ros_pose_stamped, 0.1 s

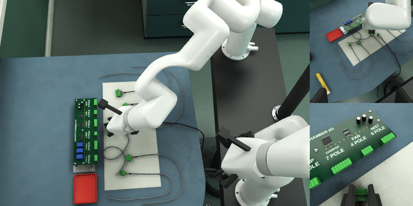R 573 123 36, 52 -30 -80, -46 -89 3, 18. L 259 358 318, 57 -31 -76, -49 -87 -2, 89. Camera 467 739 1249, -3 -50 -86, -100 -2 5
right_pose: {position: {x: 0.5726, y: 0.1229, z: 0.0364}, orientation: {x: 0.923, y: -0.222, z: 0.303, w: 0.090}}
right_gripper: {position: 0.0183}
left_pose: {position: {x: 0.2589, y: 0.3577, z: 0.3179}, orientation: {x: 0.907, y: -0.241, z: 0.335, w: 0.080}}
left_gripper: {position: 0.0890}

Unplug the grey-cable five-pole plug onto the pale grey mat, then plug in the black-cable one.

right_pose: {position: {x: 0.5717, y: 0.1223, z: 0.0356}, orientation: {x: 0.927, y: -0.223, z: 0.293, w: 0.074}}
right_gripper: {position: 0.0000}
left_pose: {position: {x: 0.2590, y: 0.3579, z: 0.3178}, orientation: {x: 0.908, y: -0.240, z: 0.335, w: 0.080}}
